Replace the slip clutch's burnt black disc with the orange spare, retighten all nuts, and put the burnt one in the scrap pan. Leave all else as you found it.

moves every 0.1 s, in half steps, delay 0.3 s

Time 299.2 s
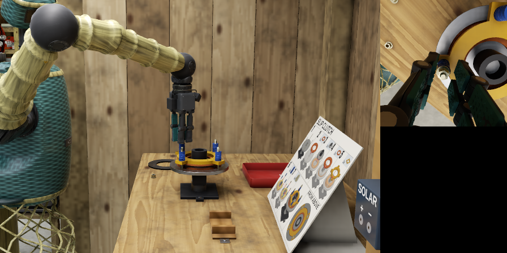C511 R495587644500600500560500420025e418501557

R500500500500392500500e514540482
R498500501500392500500
R500502503500396500500e512536487
R500500500500430500500
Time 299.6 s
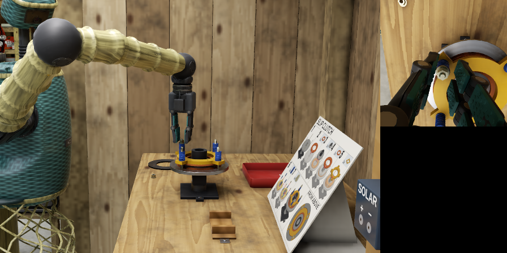C511 R495587644500600500599500487025e420510552

R500500500500472500500
hold
hold
R500498503500500500475
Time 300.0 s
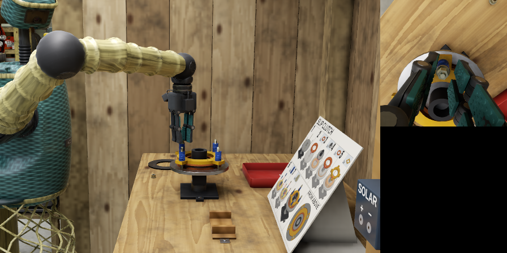C511 R495587644500600501584500554025e422517549

hold
hold
R500500500
R501500502500504500500
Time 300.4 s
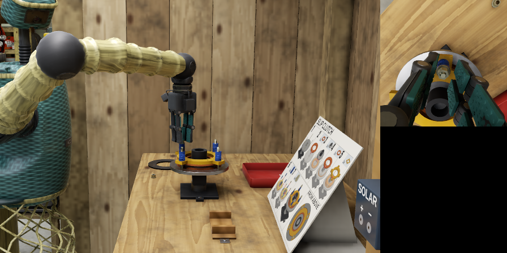C511 R495587644500600500583500556025e422517549

R501500502500536500500
R501500502500576500500e495478510
R501500502499600498500
R501500502499608498500e490466516
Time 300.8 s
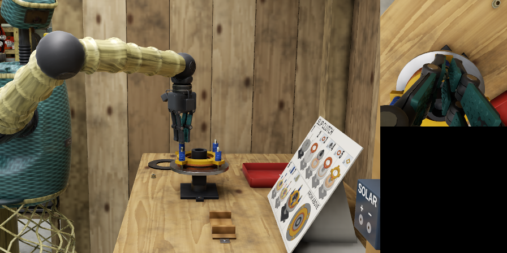C511 R495587644500600500583500555008e422517549

R501500502500610500500
R501500502500610500500e489462521
R501500502500610500500
R501500502500610500500e490458525
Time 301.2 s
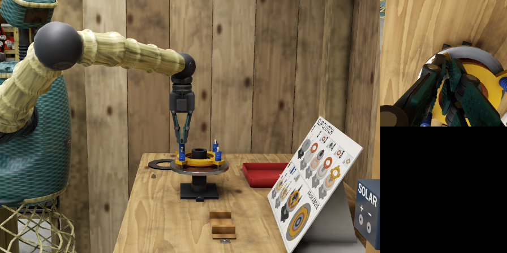C511 R495587644500600500600500492008e421511552

R501500502500610500500
R501500502500610500500e487456530
R501500502498610501500
R501500502498610501500e486454536
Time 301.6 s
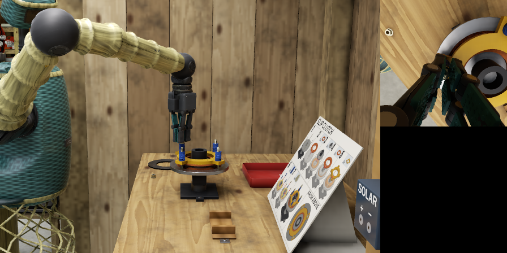C511 R495587644500600500562500421008e418502556

R501500502498610501500
R501502502500608500500e486450544
R501502502497608500500e484448549
R501502502497608500500
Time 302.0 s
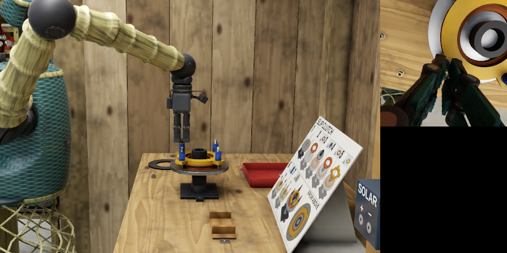C511 R495587644500600500484500401008e415492563

R501502502500608500500e482444561
R501502502500610500500e483446566
R501502502498610501500e483446571
R501502502497610500500e484448578
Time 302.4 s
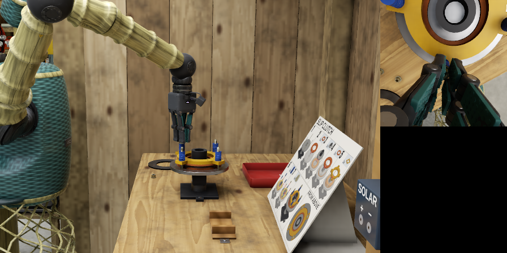C511 R495587644500600500418500443008e411481574

R501502502497586500500
R501502502497552500518
R501502502498524501500
R501502502498508501500
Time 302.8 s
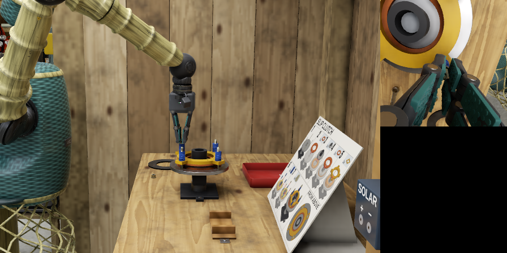C511 R495587644500600501402500521008e407470588

hold
hold
hold
hold
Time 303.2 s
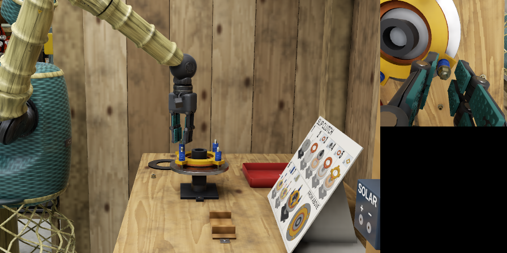C511 R496587644499600500410499545026e407467594

R500474503500498500500e488496492
R499452508500488500503e481496487
R506456532502454499500e501510480
R513478558500418500500e533528474
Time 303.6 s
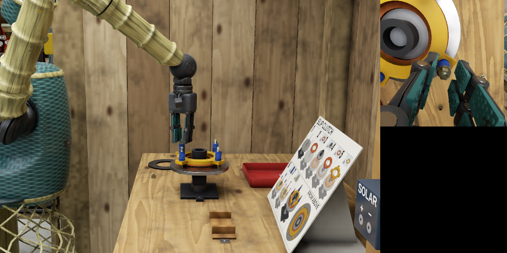C511 R495587644499600500410499544026e406466595

R520504571500396500500e558544475
R519524576500388500500e574554481
R516536579500386500500e580560488
R516542579500386500500e581562495
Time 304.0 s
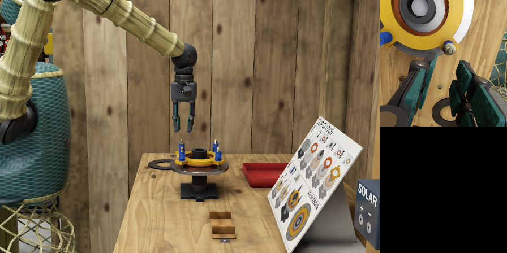C511 R497579653500600500400500504029e407469591

R518550578501386502500e584566501
R518556578503388500500e585570508
R518568578503386500500e585574515
R516578576502388499500e584580522
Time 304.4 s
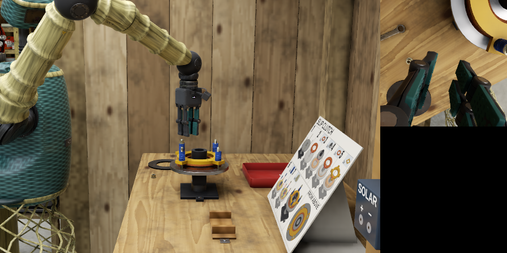C511 R501587670500600499432499427029e424481589

R515590569502398499500e579580526
R512596559502416499500e570578529
R506584537502448499500e551558522
R500564516502478499500e529536512
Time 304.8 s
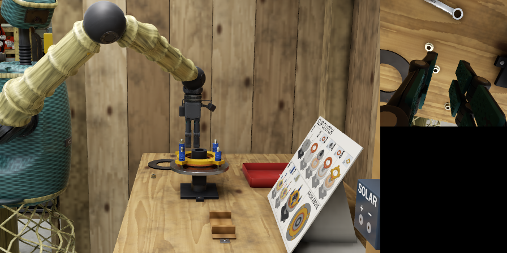C511 R505602686500600499508499400029e442496592

R500532503502494499500
hold
R500500500500500500500
hold
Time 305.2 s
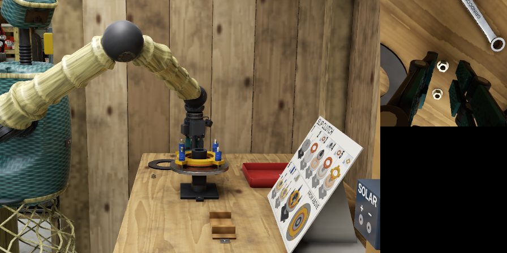C511 R506618692500600500541500409029e454509597

R497502500
R497514500
R496524498
R497528500
R498522501
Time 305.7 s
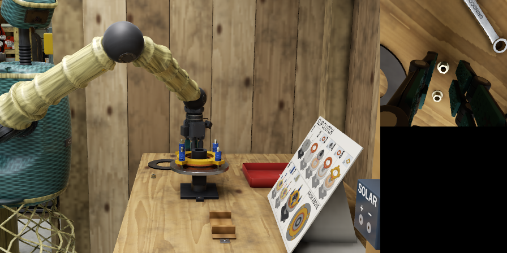C511 R506619693500600500541500409029e454510597

R500512500
hold
hold
R500500500500500500471
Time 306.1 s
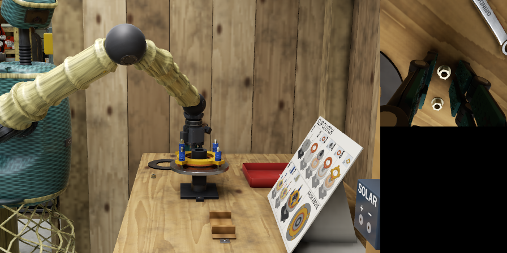C511 R506625692500600500541500409029e456511598

hold
hold
hold
hold
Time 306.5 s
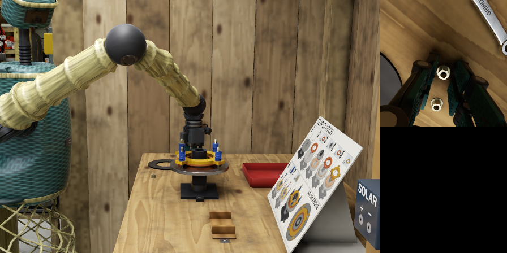C511 R506625692500600500541500409015e456511598

hold
R500472500e492494491
R500442497500496500500e483482483
R502414485500486500500e472474471
R505402472500472500500e466476461
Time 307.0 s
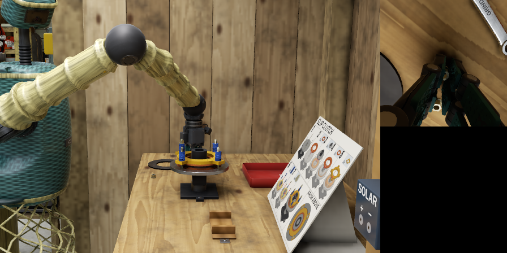C511 R506625692500600500541500409008e456511598

R511400455500454500500e464486447
R515404439498438501500e464500435
R519412425498424501500e466512428
R521424415498414501500e466522426
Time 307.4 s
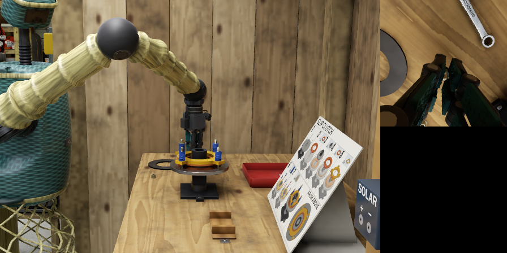C511 R506608689501600500551500414008e450507592

R521438412498410501500e469528429
R523448411498410501500e473532433
R523456411498410501500e476532439
R521464412498410501500e475534445
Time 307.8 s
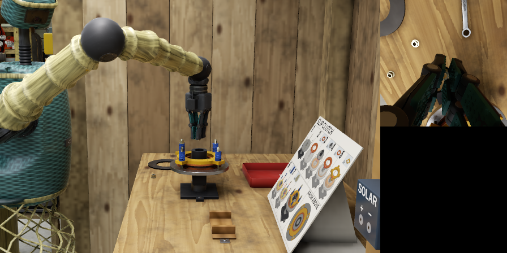C511 R510589674501600500588500452008e442509577

R521470412500410500500e475536447
R523476414499412498500e476534452
R523480414499412498500e479534455
R521486415498412501500e480534459
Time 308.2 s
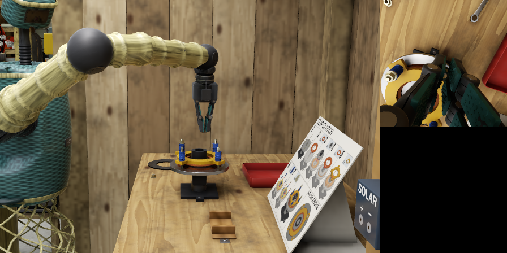C511 R514579655500600500599500517008e436516563

R520492416498414501500e481534463
R521498415499414498500e480534465
R521510415499412498500e482538465
R516522430498426501500e488538471
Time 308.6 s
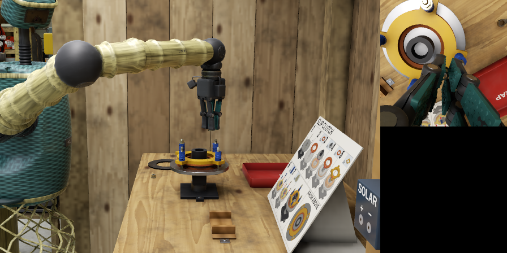C511 R519575636500600501568500574008e432523553

R509534462500460500500
R505532488499484498500
R500514500
R498502501
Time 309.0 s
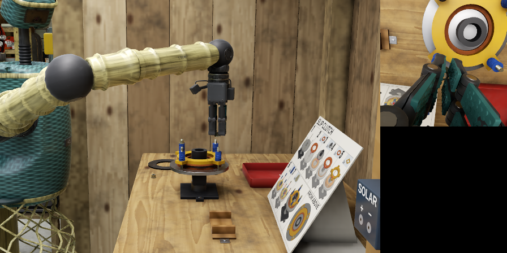C511 R523577618500600501513499599008e428531546

hold
hold
R500508503
R500514503
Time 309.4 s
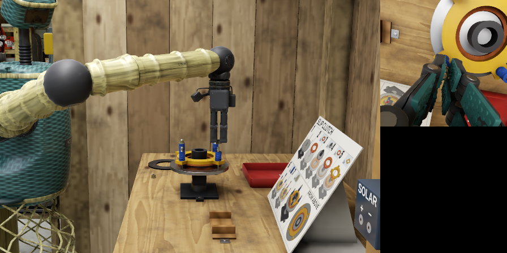C511 R524581616500600500506500600008e427533545

R500516503
R500516503
R500516503500498500500
R500520503
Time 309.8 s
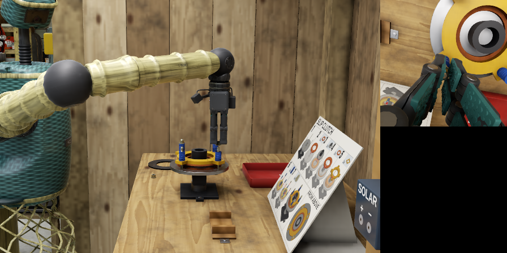C511 R524582616500600500506500600008e428534545

R501522502
hold
hold
R503502500500544500500e497496500
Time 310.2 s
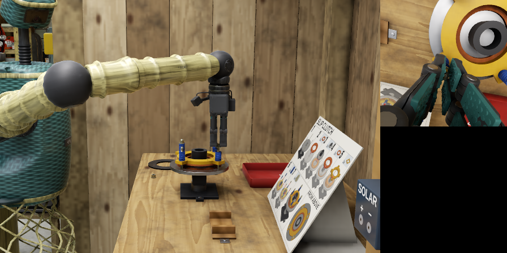C511 R523585617500600500506500600008e428535544

R502502499500588500500
R502502499500604500500e495484504
R502502499500604500500
R502502499500606500500e495484504
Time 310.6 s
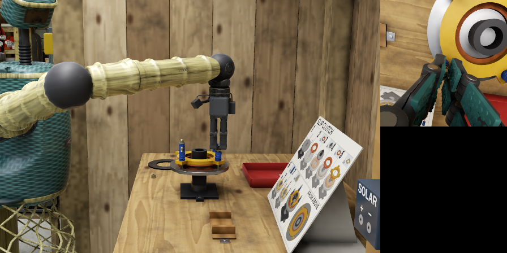C511 R523586617500600500518500598008e428534545

R503502500500606500500
R503502500500604500500e497482505
R502502499499606498500
R502502499499606498500e497482505
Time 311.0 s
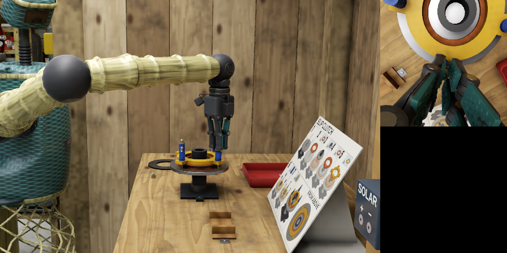C511 R523586617500600501581500558008e427531546

R502502499500604500500
R502500499500606500500e497478508
R503500500500606500500
R502500499500606500500e496474511
